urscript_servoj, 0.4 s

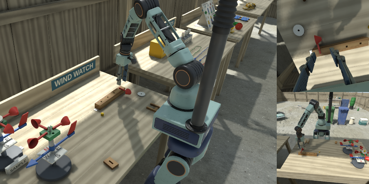R joints 12 47 -21 95 26 40 133, 513 -238 117, 4 0 -100, -2 100 0, 54. Torso joints 422. Base. Camera -249 1006 919, 39 -76 -52, -86 -50 9
servoj([0.2084, 0.8233, -0.3584, 1.6666, 0.4482, 0.6953, 2.3240])
rq_move(156)
set_torso([0.422])
set_base([0.000, 0.000, 0.0000])

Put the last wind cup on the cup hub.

servoj([0.2466, 0.8815, -0.3488, 1.6337, 0.4803, 0.6655, 2.3189])
set_base([0.000, 0.000, 0.0001])
